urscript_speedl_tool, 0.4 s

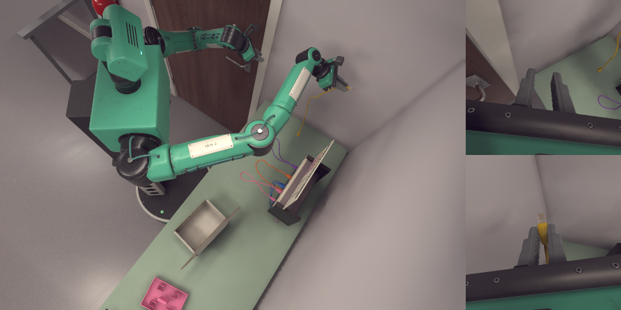R 486 877 636, 84 50 -20, -23 1 -97, 12. L 166 969 856, 68 71 17, 27 -3 -96, 23. Base. Camera 1396, 4 93 36, 100 -4 0

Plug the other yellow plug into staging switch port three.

speedl(in_tool([0.000, 0.001, 0.001, 0.00, 0.00, 0.00]), a=5) # right
rq_move(254) # right
speedl(in_tool([-0.087, 0.146, -0.038, -0.01, -0.13, -1.21]), a=5) # left
rq_move(203) # left
set_base([0.000, 0.000, 0.000])
